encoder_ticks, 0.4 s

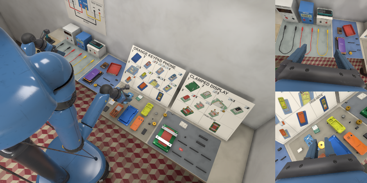R joints -8 -13 120 -24 -73 -143, 478 -252 906, 58 -32 -75, -50 -87 -1, 25. L joints 29 -5 138 22 -98 154, 452 328 1029, 64 -7 -76, -11 -99 0, 94. Torso joints 713. Base. Camera -91 -599 1879, 54 27 -80, 54 -84 8
1962,1905,3411,1771,1213,426,25,2383,1989,3615,2303,938,3804,94,713,0,0,2048

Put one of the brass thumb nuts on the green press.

2159,1881,3433,1790,1233,383,12,2382,1989,3615,2302,938,3805,94,713,0,0,2048
